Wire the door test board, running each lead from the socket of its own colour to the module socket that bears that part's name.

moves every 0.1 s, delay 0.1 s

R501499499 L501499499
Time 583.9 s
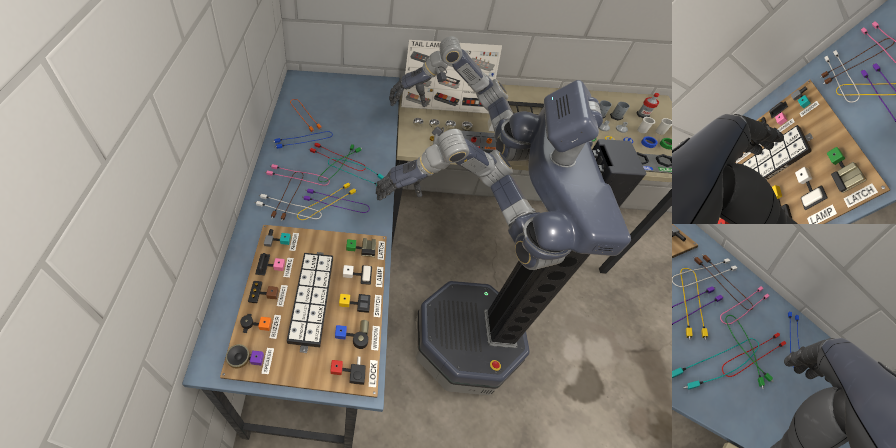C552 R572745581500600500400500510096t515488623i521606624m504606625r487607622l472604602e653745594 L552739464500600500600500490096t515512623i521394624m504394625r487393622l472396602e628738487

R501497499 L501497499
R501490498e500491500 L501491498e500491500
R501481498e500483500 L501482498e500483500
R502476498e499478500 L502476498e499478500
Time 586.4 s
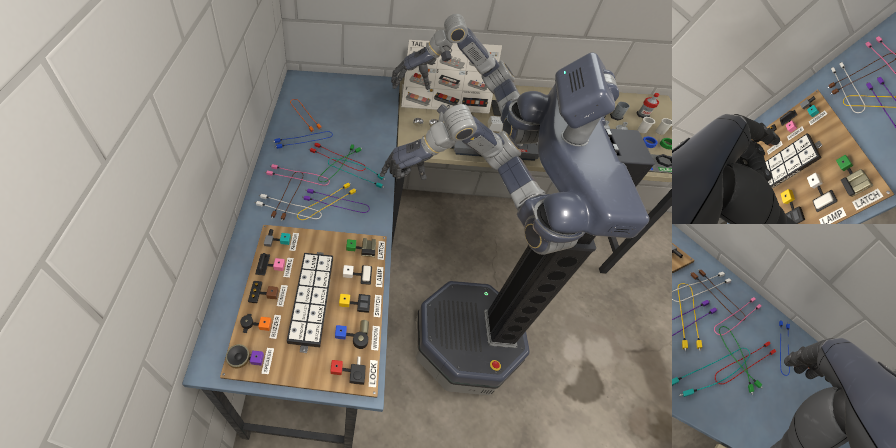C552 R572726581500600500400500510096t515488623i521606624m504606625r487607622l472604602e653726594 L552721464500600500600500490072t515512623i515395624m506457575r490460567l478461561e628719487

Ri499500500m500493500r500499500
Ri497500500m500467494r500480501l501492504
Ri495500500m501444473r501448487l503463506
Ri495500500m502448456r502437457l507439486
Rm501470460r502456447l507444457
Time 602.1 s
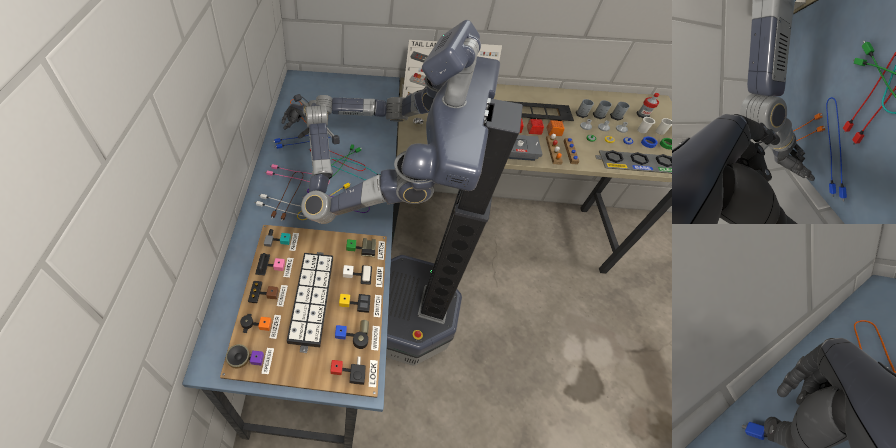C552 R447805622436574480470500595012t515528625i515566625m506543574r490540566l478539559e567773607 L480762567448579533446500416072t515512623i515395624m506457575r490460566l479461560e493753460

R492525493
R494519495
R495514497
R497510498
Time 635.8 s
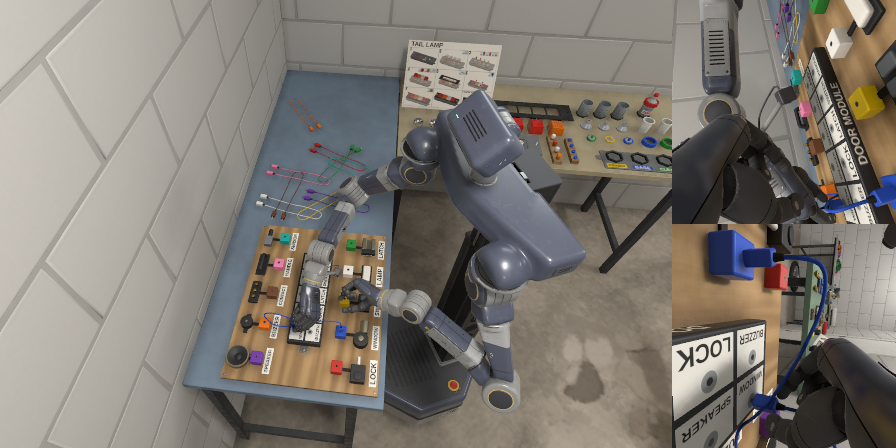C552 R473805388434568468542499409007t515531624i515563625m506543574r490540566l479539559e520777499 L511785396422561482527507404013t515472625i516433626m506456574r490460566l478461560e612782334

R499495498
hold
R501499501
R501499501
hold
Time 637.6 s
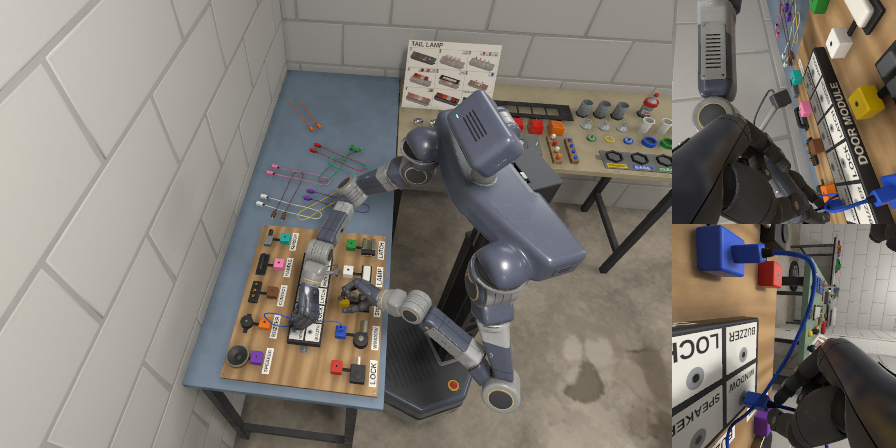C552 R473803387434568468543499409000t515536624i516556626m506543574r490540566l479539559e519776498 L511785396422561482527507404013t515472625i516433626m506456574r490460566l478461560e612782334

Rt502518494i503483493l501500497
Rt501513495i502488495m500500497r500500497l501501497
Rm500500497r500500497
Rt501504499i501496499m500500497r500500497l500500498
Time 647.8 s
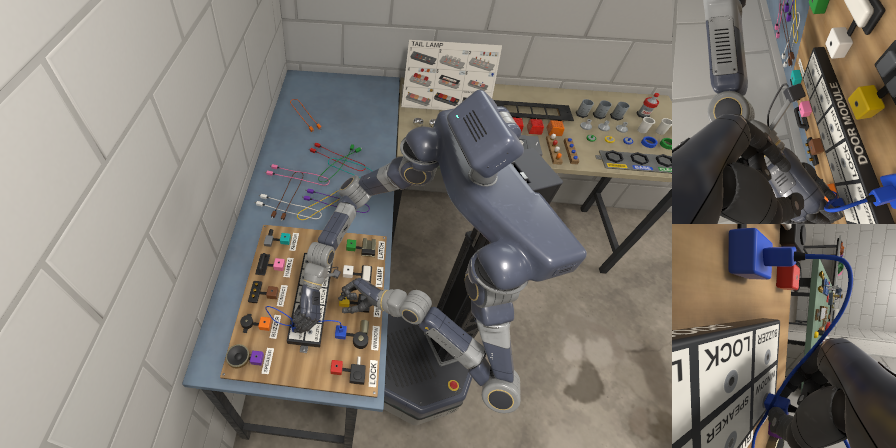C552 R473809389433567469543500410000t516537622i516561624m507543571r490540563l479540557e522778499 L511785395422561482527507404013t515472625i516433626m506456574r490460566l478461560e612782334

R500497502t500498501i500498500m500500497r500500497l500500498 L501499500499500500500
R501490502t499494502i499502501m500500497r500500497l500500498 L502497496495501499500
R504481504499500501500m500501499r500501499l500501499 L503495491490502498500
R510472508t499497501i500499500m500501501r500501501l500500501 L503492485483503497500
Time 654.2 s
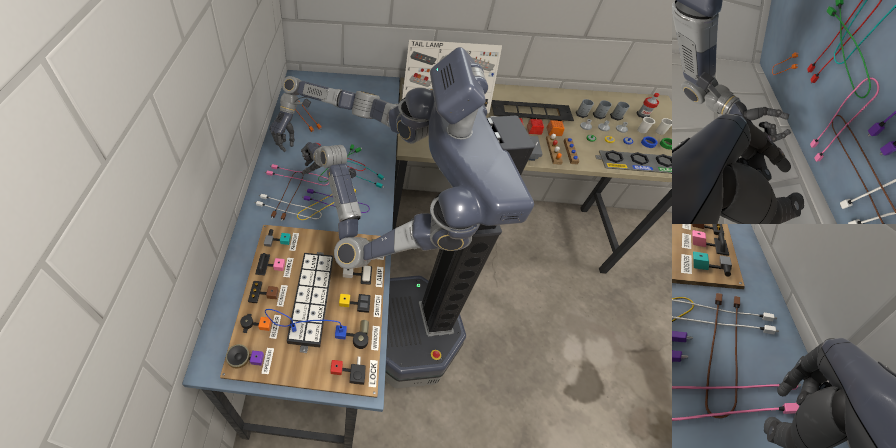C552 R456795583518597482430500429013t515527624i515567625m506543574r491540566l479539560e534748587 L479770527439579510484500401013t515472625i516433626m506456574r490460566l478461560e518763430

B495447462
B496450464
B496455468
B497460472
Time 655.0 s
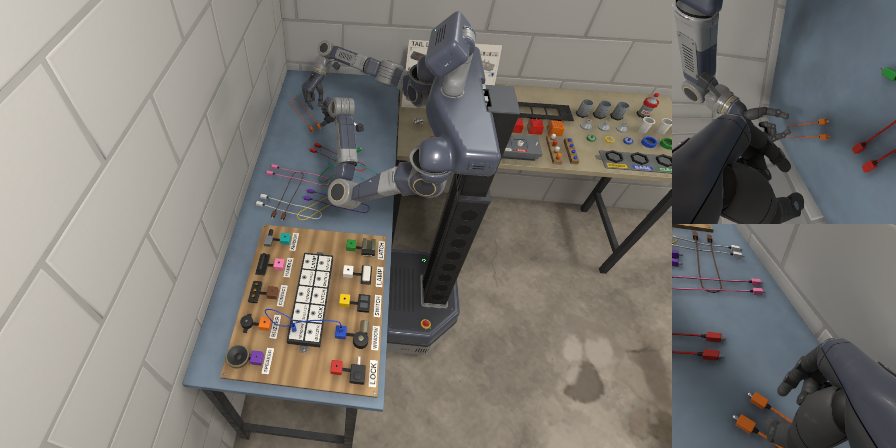C552 R482796648514597478418499443013t515527624i515567625m506543574r491540566l479539560e560748635 L493770588442579521465500406013t515472625i516433626m506456574r490460566l478461560e513764485

hold
hold
hold
hold
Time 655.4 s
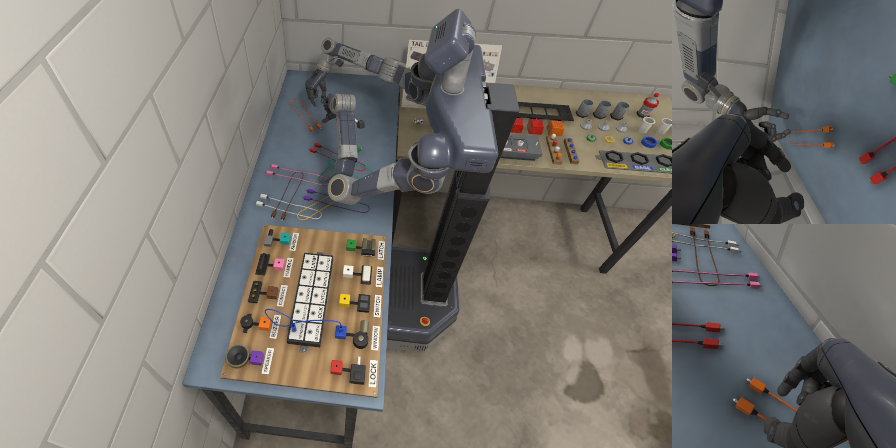C552 R484795651514597478417500445013t515527624i515567625m506543574r491540566l479539560e562748638 L494770591442579522464500407013t515472625i516433626m506456574r490460566l478461560e513764488

hold
hold
hold
hold
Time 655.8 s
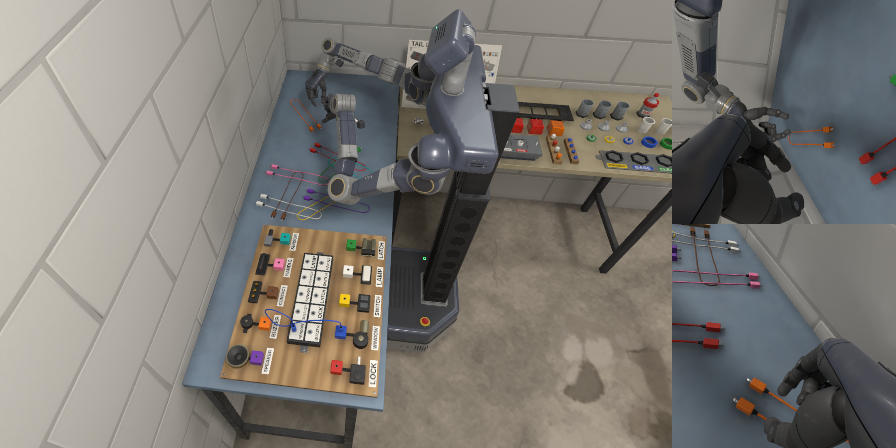C552 R484796652514597478417500445013t515527624i515567625m506543574r491540566l479539560e561748638 L495770592442579522464500407013t515472625i516433626m506456574r490460566l478461560e513763489

R501504495500501500500 L501499498
R501510493500502500500
R500519491500503500500
R499526488500505500500
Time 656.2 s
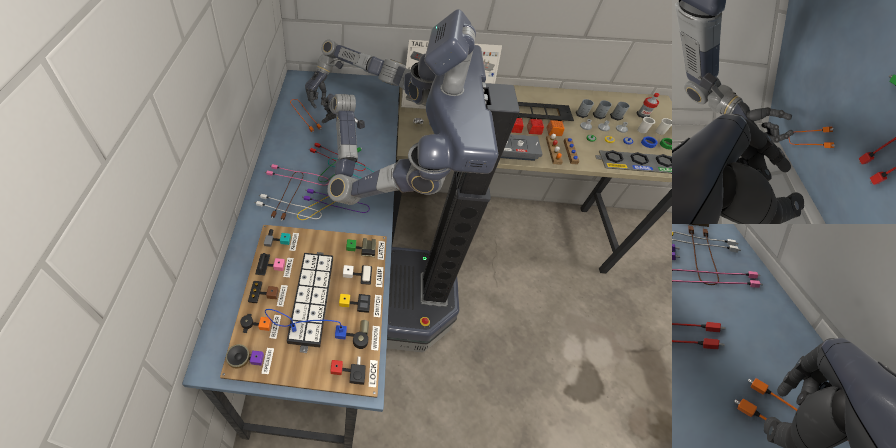C552 R484798650514597478416500446013t515527624i515567625m506543574r491540566l479539560e562750638 L495770591442579522464500407013t515472625i516433626m506456574r490460566l478461560e513764489

R499529486500505500500
R499528486501504500500
R500524490501503500500
R501519493500502501500
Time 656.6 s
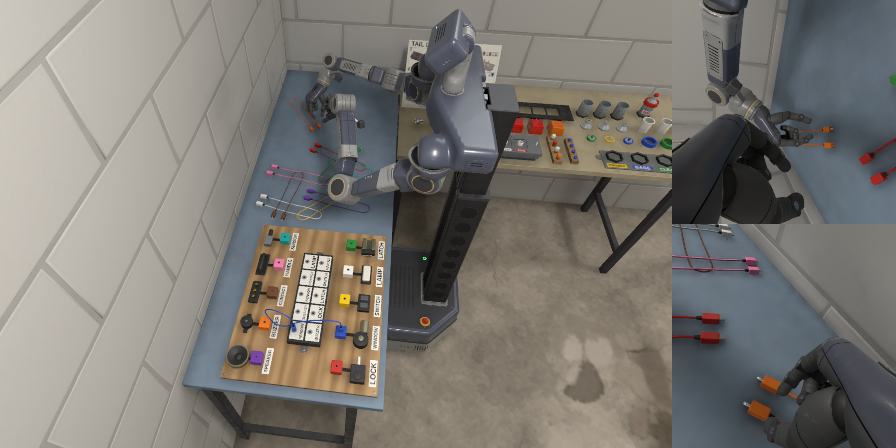C552 R483810645513597477413500451013t515527624i515567625m506543574r491540566l479539560e565758635 L495770592442579522464500407013t515472625i516433626m506456574r490460566l478461560e513763489

R502516496e499504497
R502514497
R502510498
R501506498
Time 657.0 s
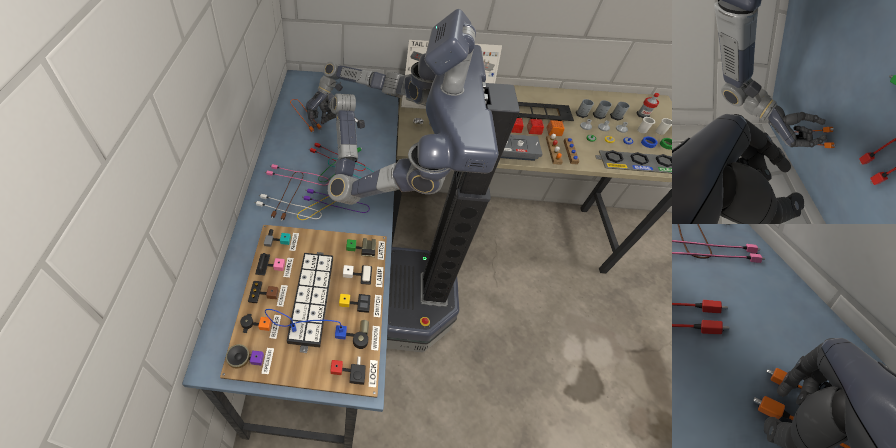C552 R483819643512597477412500453013t515527624i515567625m506543574r491540566l479539560e566761633 L495770592442579522464500407013t515472625i516433626m506456574r490460566l478461560e513763489

hold
R501499498
hold
hold
Rt500504500i500496500
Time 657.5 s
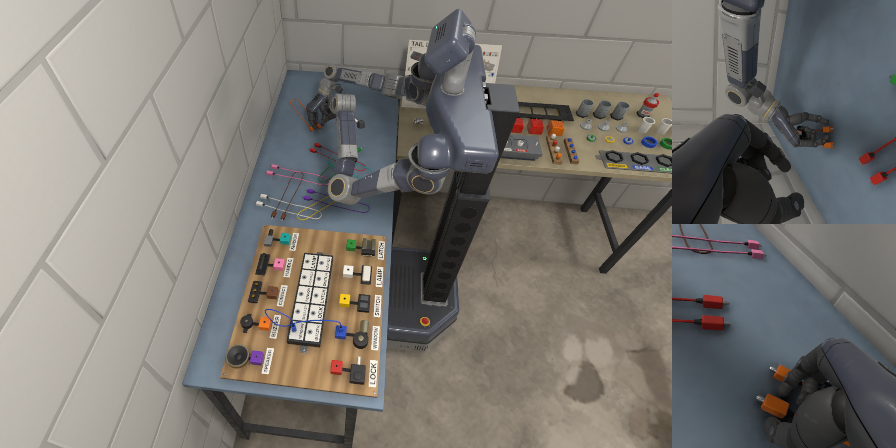C552 R484820643512597477412500453013t515527624i515567625m506543574r491540566l479539560e565762632 L495770592442579522464500407013t515472625i516433626m506456574r490460566l478461560e513763489

Rt500505500i500495500
Ri500495500
Rt500504500i500495500
Rt500504500i501495500
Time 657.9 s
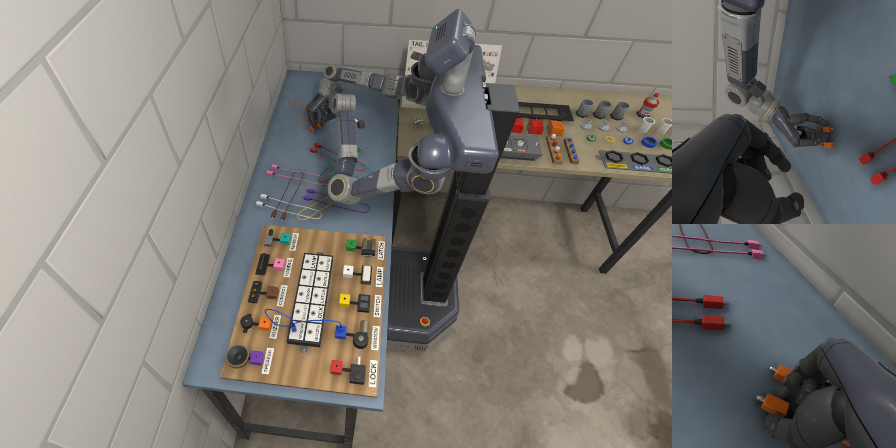C552 R484820643512597477412500453006t515531624i516562626m506543574r491540566l479539560e565762633 L495770592442579522464500407013t515472625i516433626m506456574r490460566l478461560e513763489

Rt500504500i501495500
Rt499502500i500496500
Rt500506498i500493498l500500499
Rt501513495i502486494m500500497r499500497l500500498
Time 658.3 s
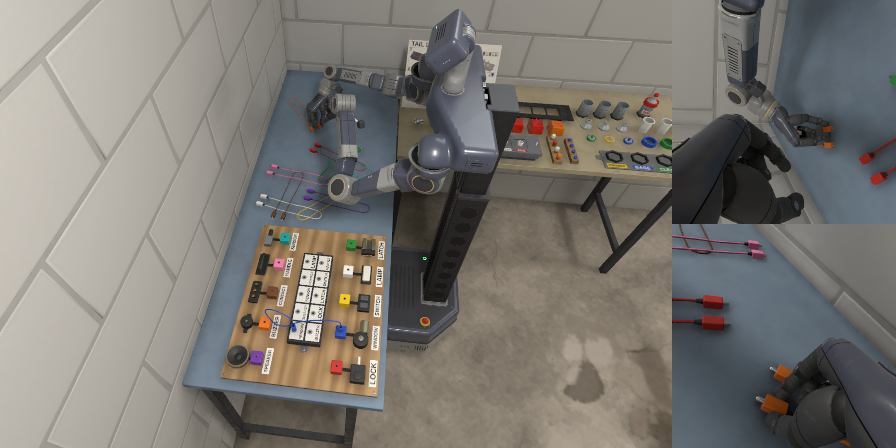C552 R484820643512597477412500453003t515533625i516559626m506543574r491540566l479539560e565762633 L495770592442579522464500407013t515472625i516433626m506456574r490460566l478461560e513763489

Rt502519493i503482492l501500497
Rt501513496i502488496m500500497
Rt501508498i501494498m500500497r500500497l501500497
Rm500500497
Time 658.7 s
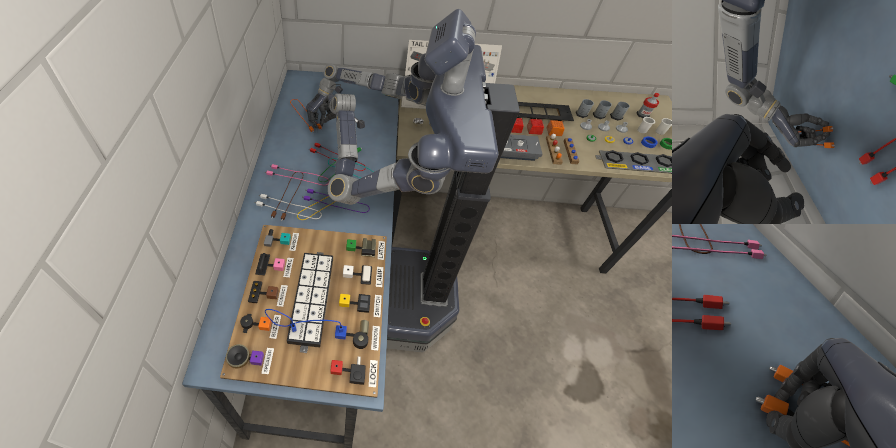C552 R484820643512597477412500453002t515534624i516558625m506544571r490540563l479539557e565762632 L495770592442579522464500407013t515472625i516433626m506456574r490460566l478461560e513763489

Rm500500497r500500497l500500497
Rm500500497r500500497
R501498499 Lt500503500i500498500
R501493499m500500497r500501498l500501498 Lt500504500i500497500
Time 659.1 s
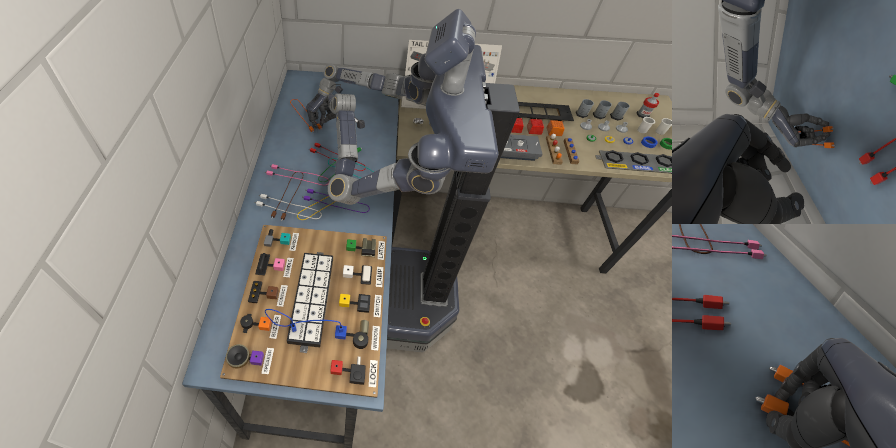C552 R484820643512597477412500453002t515534624i516558625m506544567r490540559l479539554e565762632 L495770592442579522464500407013t515472625i516433626m506456574r490460566l478461560e513763489

R501486498
R501475496500500499500m500500497r500501498
R500463493499500498500
R500454487497500496500m500501498r500501499l500501499e498484510
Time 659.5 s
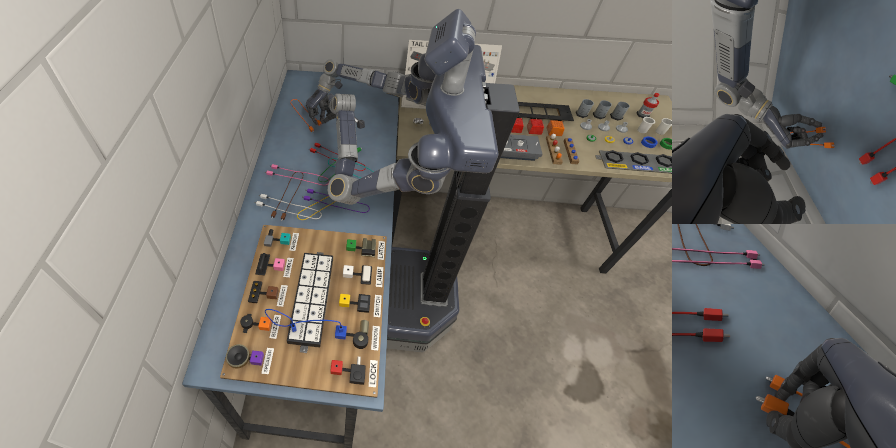C552 R483812642513596477412500453002t515534624i516558625m506544564r490540558l479540552e567760634 L495770592442579522464500407018t515476625i516430626m506456574r490460566l478461560e513763489

R499450481496499494500e495480510
R499447477495499493500i501491497r500502499l500501499e491478509
R498446475494499492500t502510497i502490496l500501499
R498445475494499492500t502512496i502488496
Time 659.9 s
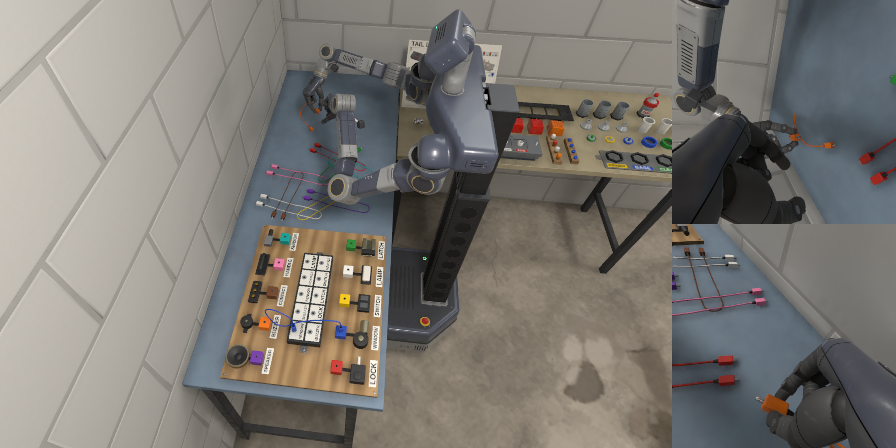C552 R483790634522593471412505452003t515534624i516558625m506545563r490542557l478541551e566753638 L495770592442579522464500407018t515476625i516430626m506456574r490460566l478461560e513764489

R499445474494499492500t502514495i503487495r499501499 L502499500
R499446475495499492500t501516494i502485494e482473503 L506499505500499501500
R499446475495499492500t502517494i503483493e480472501 L511497513500499502500
R499445476494500492500t502514496i502485495e480474498 L515493524501497504500
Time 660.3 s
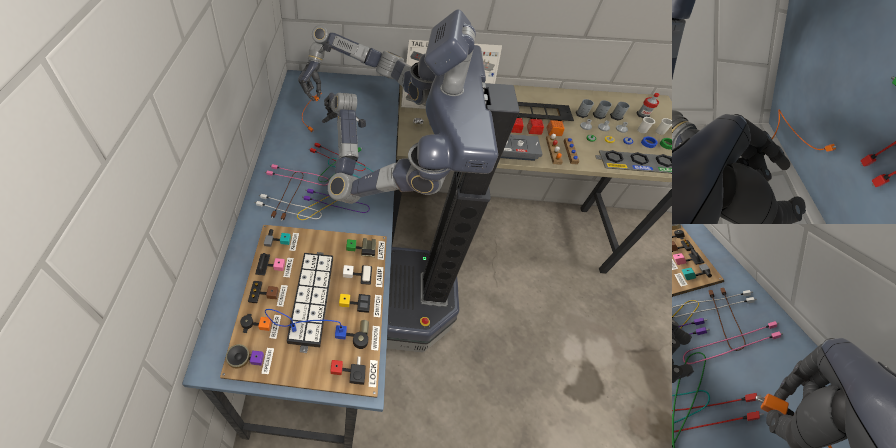C552 R482766623533587464414512450002t515534624i516558625m506545563r490543556l478542551e559742640 L496769593442578522465499406018t515476625i516430626m506456574r490460566l478461560e513763490

R500445478492501494500t501512496i502487495e483475498 L516490534501495506500
R502445483490504498500t501510497i501489496e492481500 L511488538501494503500
R504444489487508502500t501509498i501491497e501489502 L503488536501494499500
R506442495484513506500t501507498i501493498m500500499e511497505 L499491527501496497500
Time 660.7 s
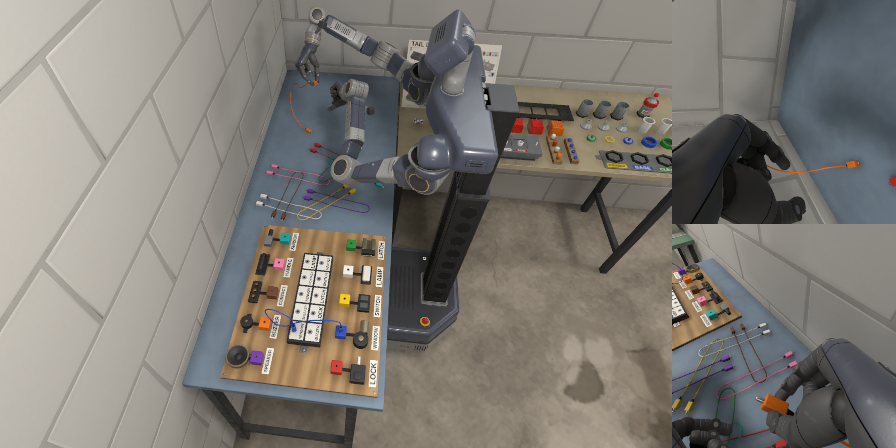C552 R482744615538580454414512451002t515534624i516558625m506545563r490543556l478542551e553732640 L500766607436575518471498404018t515476625i516430626m506456574r490460566l478461560e515757503

R507441498482516509500t501509497i501491497e519502507 L498495516500498495500
R508442499481518510500t502511496i502489496e522507507 L499497506
R508442499480518511500t502513496i502487495e521509506
R508442499480518511500t502515495i502485494e520511504
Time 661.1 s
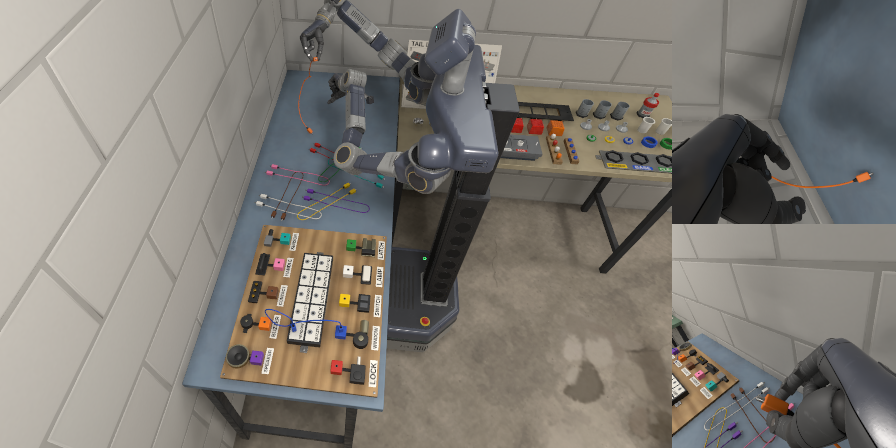C552 R484715613511566425404488475003t516534624i516558625m506545562r490543556l478542551e561732642 L500764615440578515475499403018t515476625i516430626m506456574r490460566l478461560e518750511

R508443499481518510500t502516495i503484494e517509503
R508446499482517510500t502517494i503483494e516509502 L501500499
R507451499483516510500e513509501
R506462499486512508500i502483493e510505501
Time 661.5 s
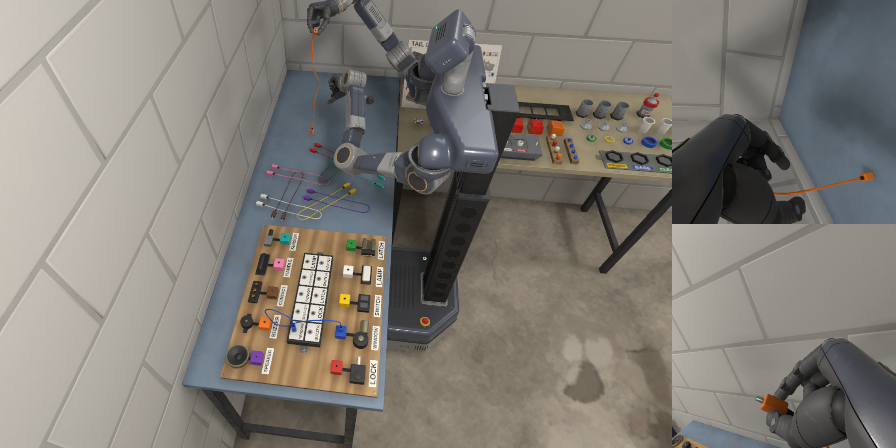C552 R486692612484545412404472503002t516534624i517558625m506545562r490543556l478542551e569735644 L500764615440578516474500403018t515476625i516430626m506456574r490460566l478461560e518751511

R504475498491508505500
R502488498496504502500
hold
R501499498t502515495i502486494
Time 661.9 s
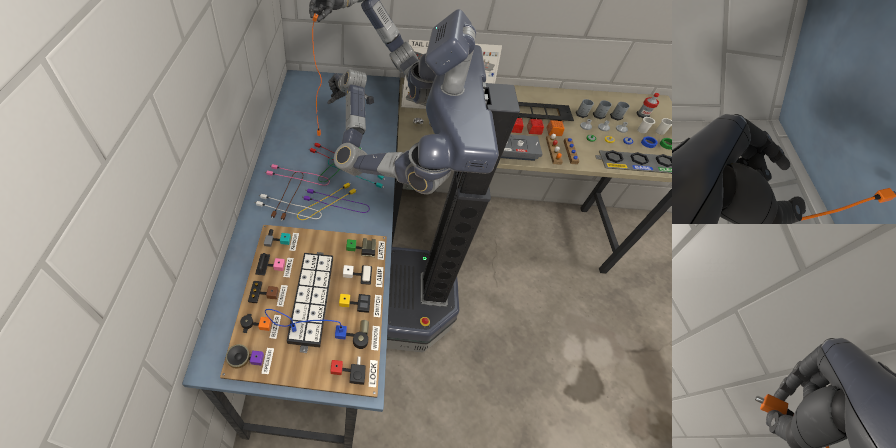C552 R487679613469530410408466520002t516534624i517557625m506545562r490543556l478542551e573737645 L500764615440578516474500403018t515476625i516430626m506456574r490460566l478461560e518751511

Rt501509497i500492497
Rt501507498i500494498
Ri500493498
R501500498m500500501
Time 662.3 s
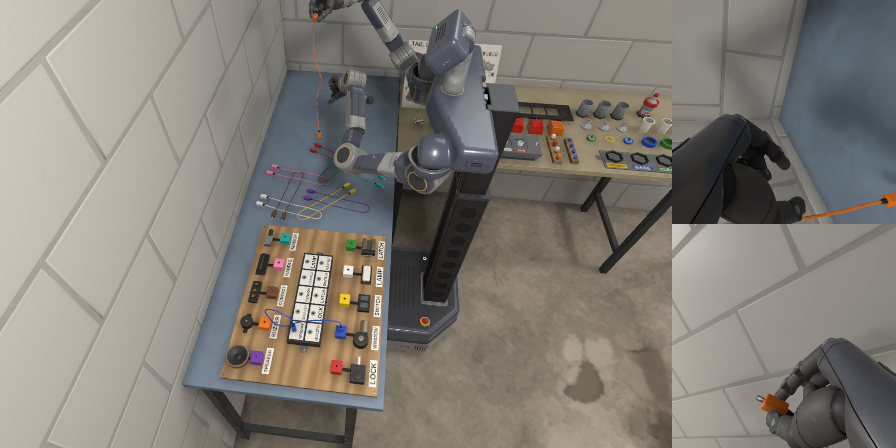C552 R487679612469530410408466520003t516534624i516558625m506545562r490543556l478542551e573737645 L500764615440578516474500403018t515476625i516430626m506456574r490460566l478461560e518751511

hold
hold
hold
hold
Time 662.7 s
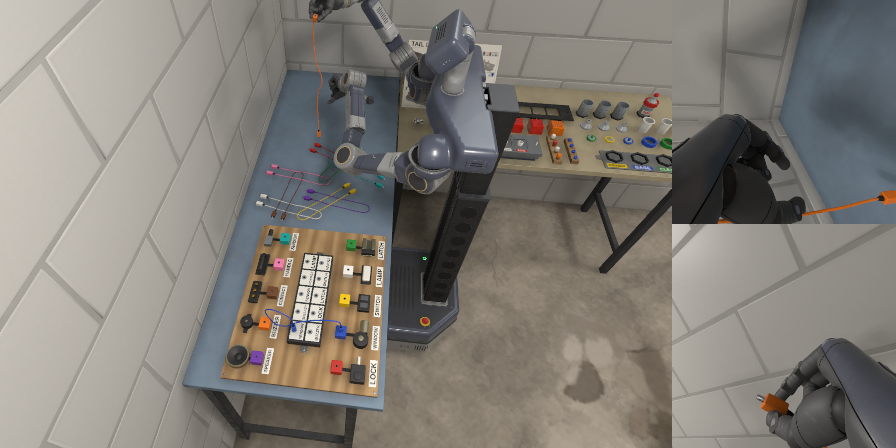C552 R486680612469530410408466520003t516534624i516559626m506545563r490543556l478542551e573737645 L500764615440578516474500403018t515476625i516430626m506456574r490460566l478461560e518751511

hold
hold
hold
hold
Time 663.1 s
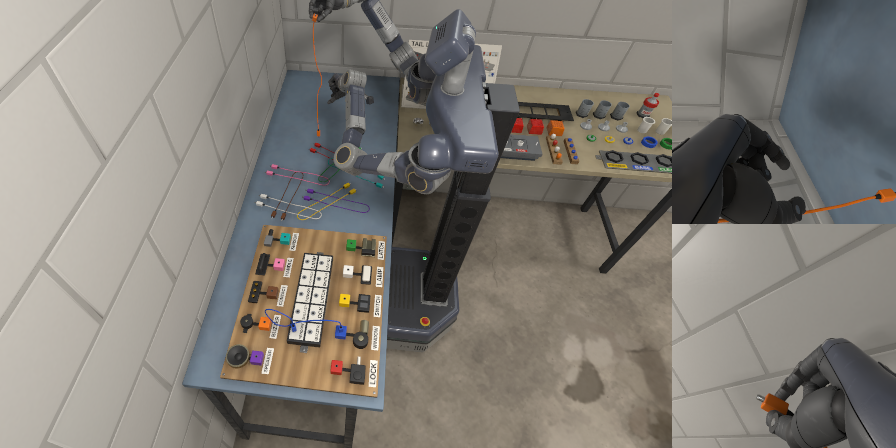C552 R486680612469530410408466520003t516534624i516559626m506545563r490543556l478542551e573737645 L500764615440578516474500403018t515476625i516430626m506456574r490460566l478461560e518751511

hold
hold
hold
hold
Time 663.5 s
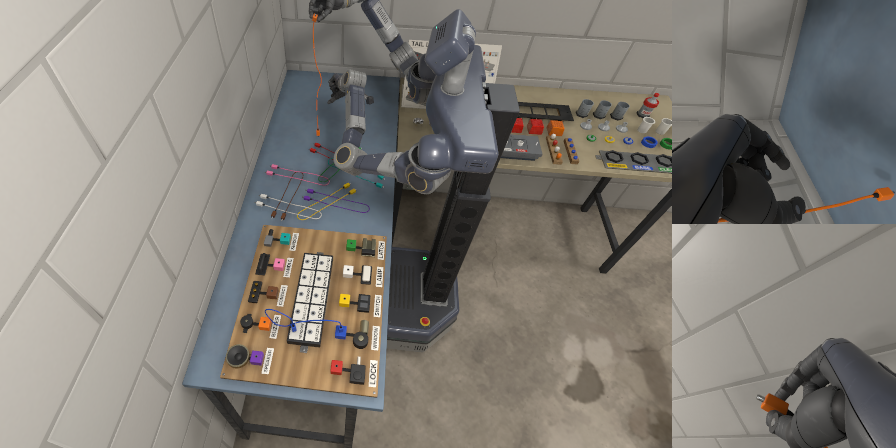C552 R486680612469530410408466520003t516534624i516559626m506545563r490543556l478542551e573737645 L500764615440578516474500403018t515476625i516430626m506456574r490460566l478461560e518751511

hold
hold
hold
hold
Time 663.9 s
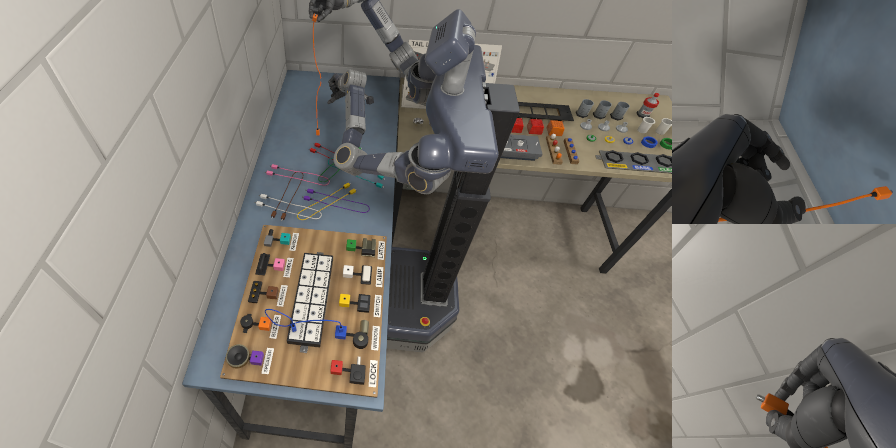C552 R486680612469530410408466520003t516534624i516559626m506545563r490543556l478542551e573737645 L500764615440578516474500403018t515476625i516430626m506456574r490460566l478461560e518751511

hold
hold
hold
hold
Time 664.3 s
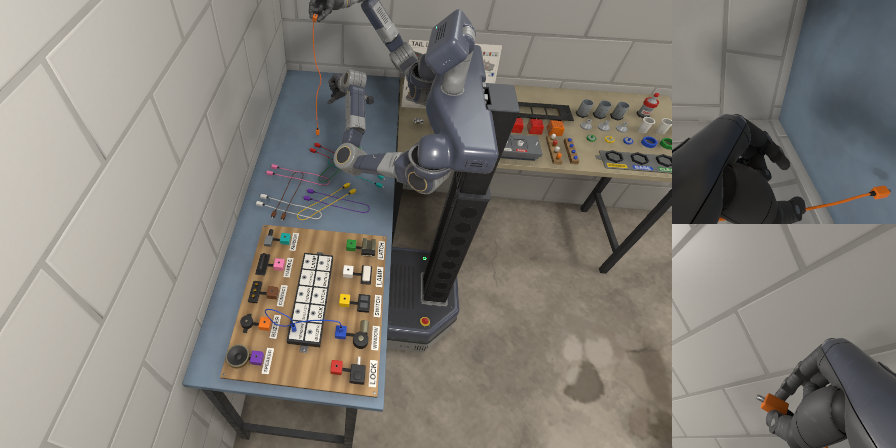C552 R486680612469530410408466520003t516534624i516559626m506545563r490543556l478542551e573737645 L500764615440578516474500403018t515476625i516430626m506456574r490460566l478461560e518751511

hold
hold
hold
hold
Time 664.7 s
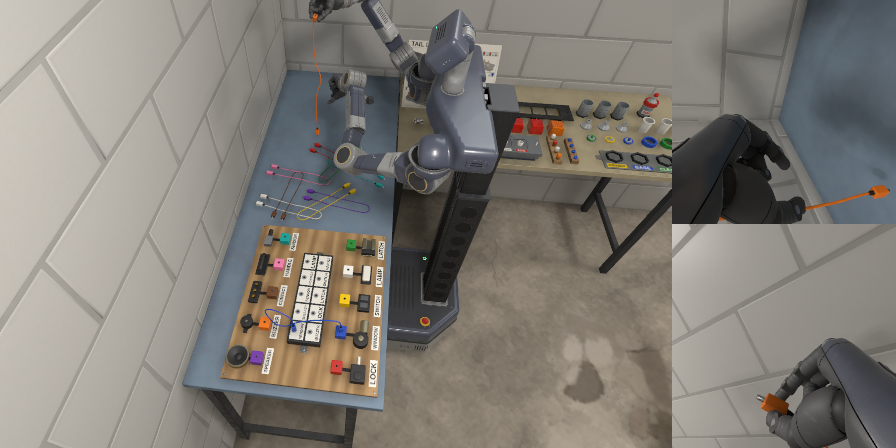C552 R486680612469530410408466520003t516534624i516559626m506545563r490543556l478542551e573737645 L500764615440578516474500403018t515476625i516430626m506456574r490460566l478461560e518751511

hold
hold
hold
hold
hold
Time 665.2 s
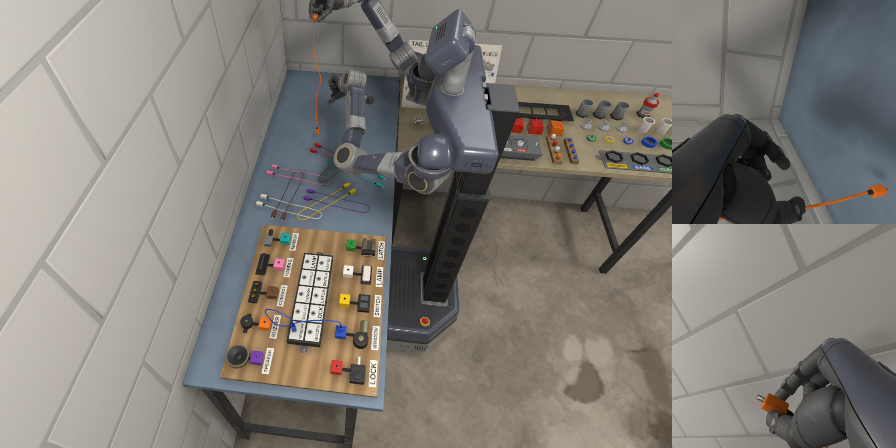C552 R486680612469530410408466520003t516534624i516559626m506545563r490543556l478542551e573737645 L500764615440578516474500403018t515476625i516430626m506456574r490460566l478461560e518751511

hold
L499508499501500501500
L498518499501499502500
L496532500501498504500
L494543501501497505500
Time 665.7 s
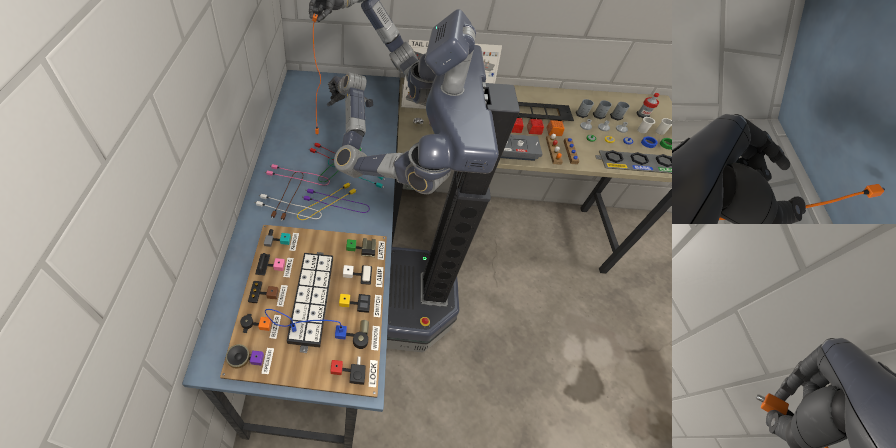C552 R487680612469530410408466520003t516534624i516559626m506545563r490543556l478542551e573737645 L499768616439577516475500403018t515476625i516430626m506456574r490460566l478461560e518753510

L494550501501496506500
L493552502502496507500
L492550502502497506500
Rt500506498i501491497 L491544501501497505500
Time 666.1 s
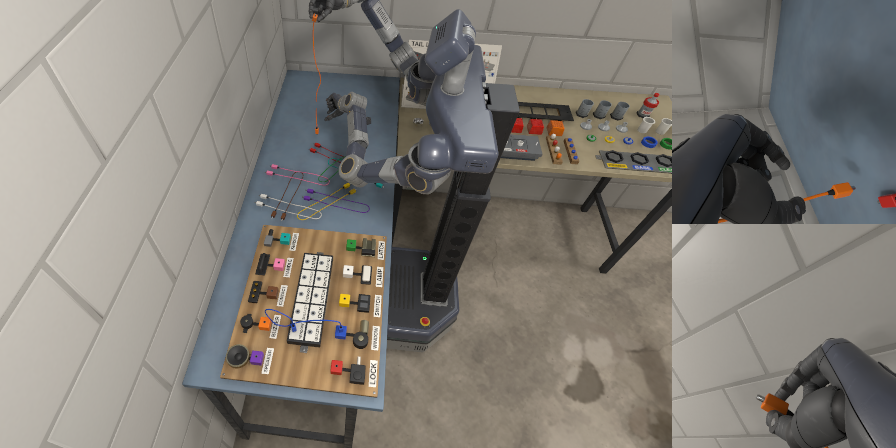C552 R486680612469530410408466520003t516534624i516559626m506545563r490543556l478542551e573737645 L495789617431572513481500402018t515476625i516430626m506456574r490460566l478461560e523762508

L488532501501498504500
L485520502501499503500
L483511501
L484505501
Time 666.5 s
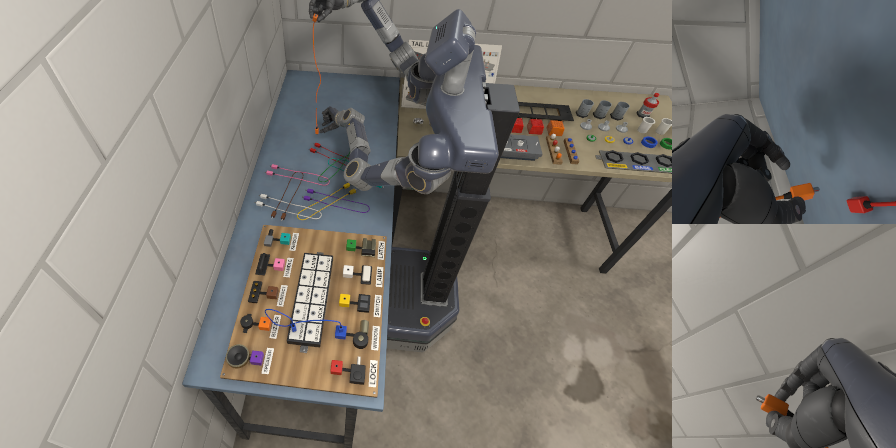C552 R487680612469530410408466520003t516533624i516558625m506545563r490543556l478542551e573737645 L489804618427567512484500401018t515476625i516430626m506456574r490460566l478461560e526766508

L488502501
L493501500
L497500499
hold
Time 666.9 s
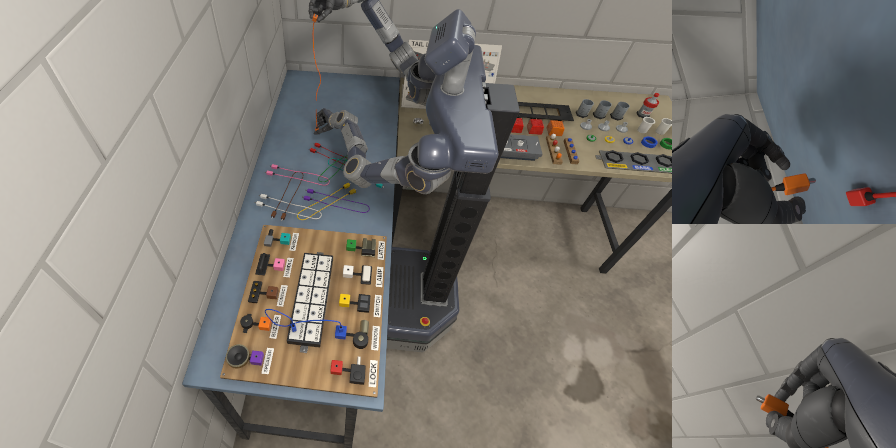C552 R486680612469530410408466520003t516533624i516558625m506545563r490543556l478542551e573737645 L484806619427567512484500401018t515476625i516430626m506456574r490460566l478461560e526764510

hold
hold
hold
Lt500493500i500507500
hold
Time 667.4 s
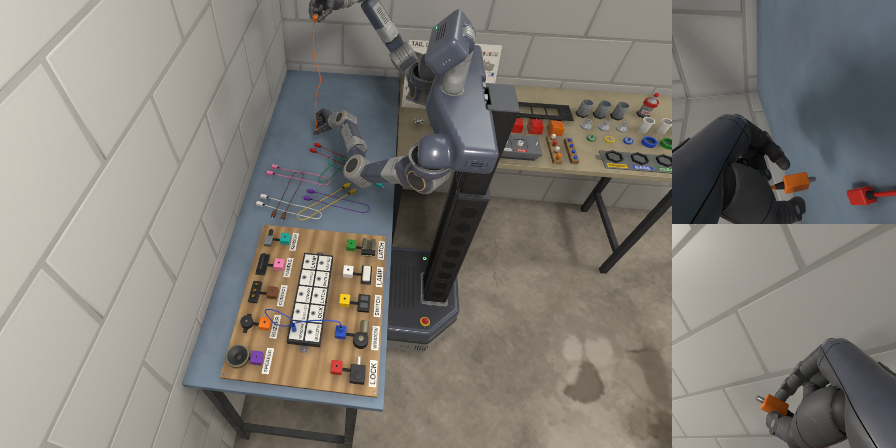C552 R486680612469530410408466520003t516533624i516558625m506545563r490543556l478542551e573737645 L483806619427567512484500401018t515476625i516430626m506456574r490460566l478461560e526764510

Li500507499
Lt500495499i500508499
Lt500495500
Lt500495500
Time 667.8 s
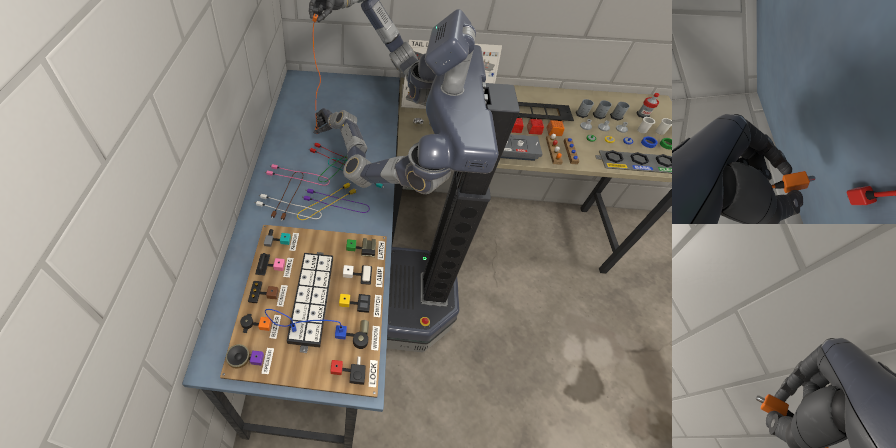C552 R486680612469530410408466520003t516533624i516558625m506545563r490543556l478542551e573737645 L483806619427567512484500401007t515469625i516438625m506456574r490460566l478461560e526764510

Lt500500499i500501500
Lt500493497i501508497m500500499r500500499l500500499
Lt501486495i502515495m500500497r500500497l501500497
Lt502481494i504519493
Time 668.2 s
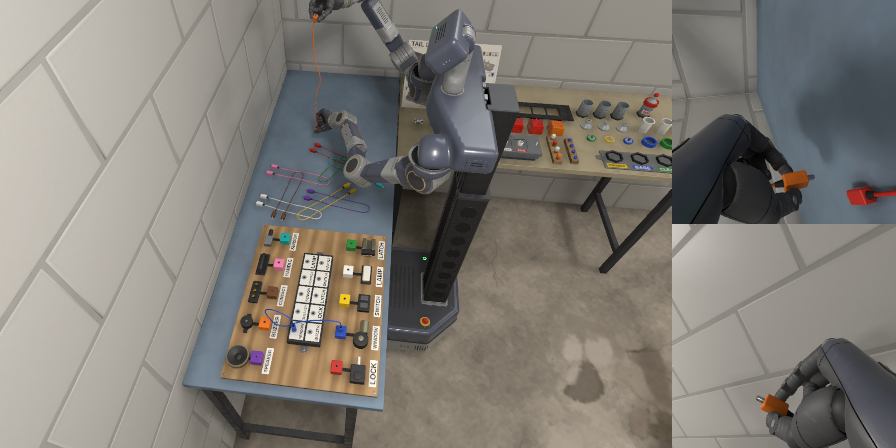C552 R486680612469530410408466520003t516533624i516558625m506545563r490543556l478542551e573737645 L483806619427567512484500401004t515467624i516441625m506456574r490460566l478461559e526764510

Li503518493m500500497r500500497
Lm500500497r500500497l501499497
Lm500500497
Lm500500497r500500497
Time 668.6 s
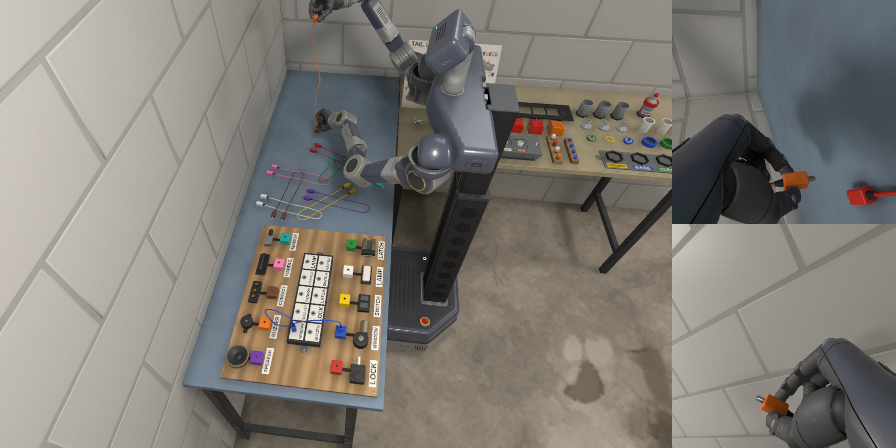C552 R486680612469530410408466520003t516533624i516558625m506545563r490543556l478542551e573737645 L483806619427567512484500401002t515466624i516443625m506456571r490460562l479461556e526764510

Lm500500497r500500497l500500498
hold
Lm500500497r500499497l500500498
hold
hold
